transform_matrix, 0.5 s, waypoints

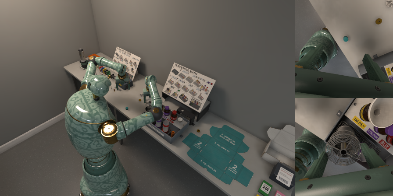R 517 -13 1028, -1 1 -100, 91 -42 -1, 76. L 398 250 1034, 0 0 -100, 89 -46 0, 92. Base. Camera -70 -935 2008, 39 65 -65, 86 -52 0
right matrix: 0.416 0.910 -0.008 0.517 0.910 -0.415 0.006 -0.013 0.002 -0.010 -1.000 1.028; gripper: 0.076
left matrix: 0.461 0.887 -0.003 0.398 0.887 -0.461 -0.002 0.250 -0.004 -0.002 -1.000 1.034; gripper: 0.092
base: 0.000 0.000 0.000

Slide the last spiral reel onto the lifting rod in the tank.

right matrix: 0.406 0.914 -0.003 0.510 0.914 -0.406 0.001 -0.032 0.000 -0.004 -1.000 1.011; gripper: 0.070
left matrix: 0.469 0.883 -0.001 0.398 0.883 -0.469 0.003 0.250 0.002 -0.002 -1.000 1.034
